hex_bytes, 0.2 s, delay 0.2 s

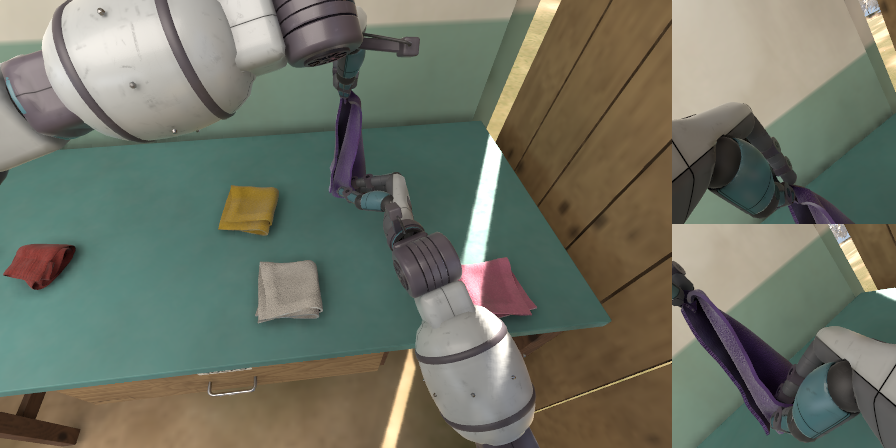R 29 492 486, -77 34 55, 58 -1 82, 0, tips 21 43 154, 29 63 155, 6 61 155. L 19 295 547, 3 94 34, -9 34 -94, 0, tips 19 -46 153, 30 -65 155, 6 -62 154. Base. Head -6 52. Camera 1451, 0 78 62, 100 0 0

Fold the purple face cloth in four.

7F88317B780479C78DFFF8008008008008008008008008007EF8117FC80E80380FFFF800800800800800800800800800800800800800800
